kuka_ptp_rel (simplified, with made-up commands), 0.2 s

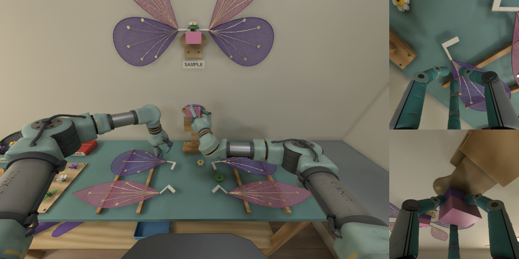R joints 80 21 -97 95 -6 -76 33, 715 -9 293, 95 23 19, -22 97 -10, 44, tips 0 -27 145, 25 16 145, -29 16 146. L joints 94 28 -102 77 120 -90 66, 607 169 109, 9 -5 -100, -98 16 -9, 24, tips 0 20 147, 17 -10 147, -17 -10 147. Torso joints 324. Base. Head 0 34. Camera 116 0 596, 82 0 -57, 0 -100 0

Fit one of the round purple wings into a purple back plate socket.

R: PTP_REL {A1 -0.42, A2 -0.06, A3 -0.04, A4 -0.27, A5 -0.54, A6 0.07, A7 0.21}
R: GRIP(29.3)
R: SET_thumb({thumb_x -1.0, thumb_y -0.6, thumb_z 0.7})
R: SET_middle({middle_x 1.6, middle_y 1.4, middle_z -0.2})
L: PTP_REL {A1 -1.37, A2 -4.02, A3 -0.06, A4 -5.87, A5 1.88, A6 -2.35, A7 -3.17}
L: GRIP(24.0)
